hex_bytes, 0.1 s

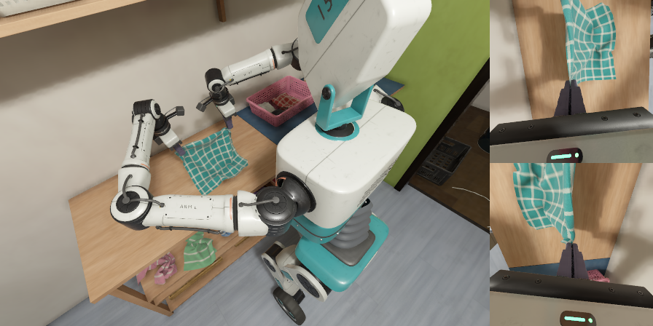R -123 607 760, 4 96 27, -50 -22 84, 2. L -313 606 615, 4 96 28, 63 19 -76, 2. Base. Camera 773, -7 75 66, 100 9 0

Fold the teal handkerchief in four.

81084986E7D480F7F7FFF7F27BD86F8288127FAFFF800800800
